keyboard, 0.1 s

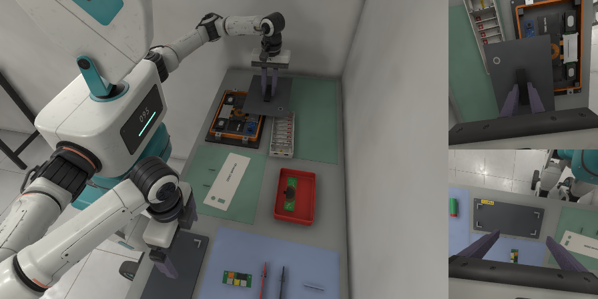R -137 612 255, 0 100 0, 25 0 97, 128. L 132 645 864, 1 100 0, -97 1 25, 23. Base. Camera 1519, -5 75 66, 100 6 0

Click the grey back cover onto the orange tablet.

L> a19 f1 s9 x23
